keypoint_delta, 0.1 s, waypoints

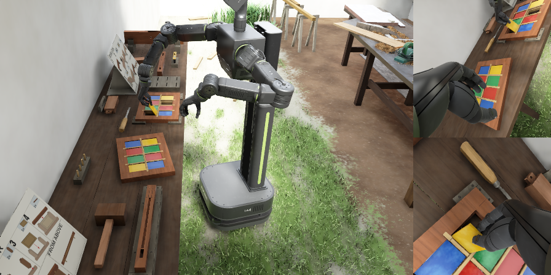R -306 995 1821, 52 85 1, -84 52 -14, 0, tips 13 32 104, 18 45 106, 3 45 105, -10 43 102, -23 42 92. L -50 809 1396, 0 100 0, 87 0 -49, 39, tips 13 -14 105, 17 -65 106, 3 -65 105, -11 -66 102, -23 -68 92. Base. Camera 1076, 1 55 83, 100 -2 0

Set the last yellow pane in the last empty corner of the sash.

R500500500504498501496503500t500499500i500502500m500503500r500503500l500503500 L499500500505500498497500502t500499500m500500500r500500500l500500500 B500500500
